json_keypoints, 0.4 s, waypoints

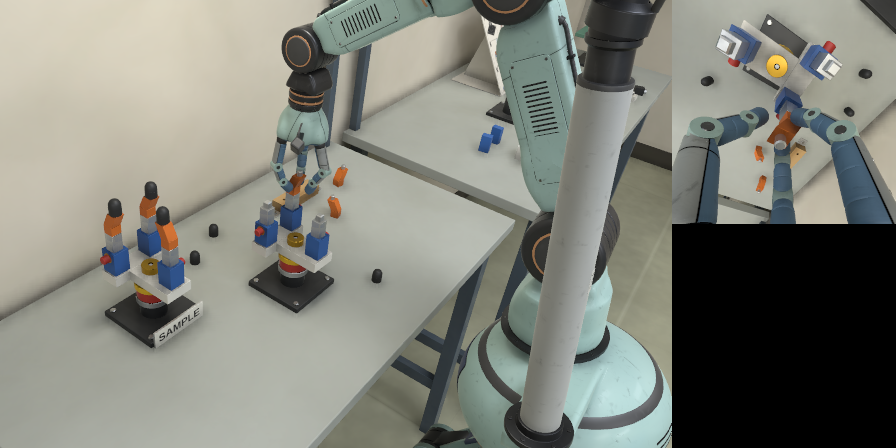R 445 39 1005, -1 4 -100, 100 2 -1, 24, tips 0 -26 146, 16 7 149, -16 7 148. Base. Camera -138 848 1609, 43 -70 -57, -81 -58 11
{"arm": {"points": [445.7, 34.2, 1125.2, 422.6, 38.1, 1005.5, 467.0, 39.2, 1005.2], "thumb": [0.0, -26.2, 146.4], "index": [16.2, 7.0, 149.1], "middle": [-15.6, 6.6, 148.4]}, "base": [0.0, 0.0, 0.000]}

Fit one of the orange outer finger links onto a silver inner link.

{"arm": {"points": [447.8, 30.4, 1149.7, 413.0, 34.0, 1030.1, 480.6, 35.6, 1029.6], "thumb": [0.0, -31.9, 146.5], "index": [28.2, 15.5, 147.0], "middle": [-27.6, 15.1, 146.8]}, "base": [0.0, 0.1, 0.000]}
